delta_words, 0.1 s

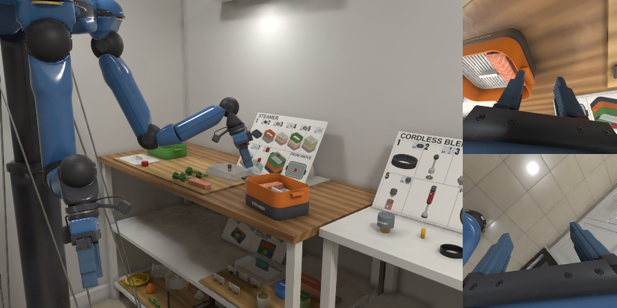R -290 446 794, 17 94 -30, 21 -33 -92, 94. L 63 391 1544, 32 95 -2, -10 5 99, 49. Base. Camera 530, 0 22 97, 100 0 0

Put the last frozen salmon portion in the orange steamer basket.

R right 0 L left 33 down 11 away 21 tipaway 1 cw 9 B500500500
